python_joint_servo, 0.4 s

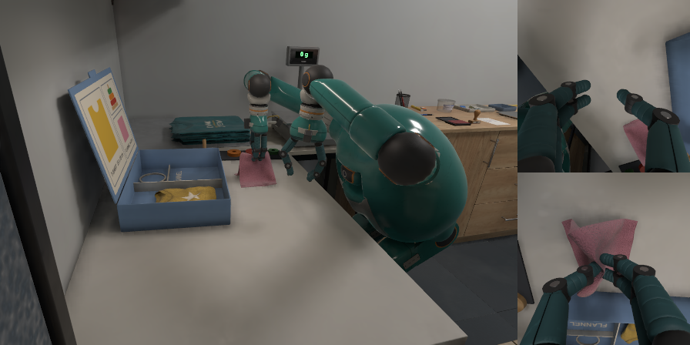R joints 141 65 -77 113 113 -94 -14, 456 -100 844, 0 0 -100, -7 100 0, 0, tips 0 -11 145, 12 3 146, -12 2 146. L joints 139 78 -60 124 -62 105 55, 409 170 901, 9 1 -100, 88 -47 7, 35, tips 0 27 145, 12 -26 146, -12 -26 146. Torso joints 224. Base. Camera 732 903 1243, -25 -88 -40, -97 26 4
right.servo_j([2.463, 1.140, -1.338, 1.975, 1.966, -1.647, -0.245])
right.gripper.move(0.000)
right.move_thumb(0.000, -0.011, 0.145)
right.move_index(0.012, 0.003, 0.146)
right.move_middle(-0.012, 0.002, 0.146)
left.servo_j([2.418, 1.365, -1.048, 2.165, -1.086, 1.830, 0.954])
left.gripper.move(0.035)
left.move_thumb(0.000, 0.027, 0.145)
left.move_index(0.012, -0.026, 0.146)
left.move_middle(-0.012, -0.026, 0.146)
torso.move(0.224)
base.move(0.000, 0.000, 0.000)

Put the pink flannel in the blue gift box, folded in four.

right.servo_j([2.529, 1.144, -1.332, 1.922, 2.012, -1.694, -0.266])
right.move_thumb(0.000, 0.019, 0.126)
right.move_index(0.012, -0.021, 0.132)
right.move_middle(-0.012, -0.021, 0.132)
left.move_thumb(0.000, 0.028, 0.145)
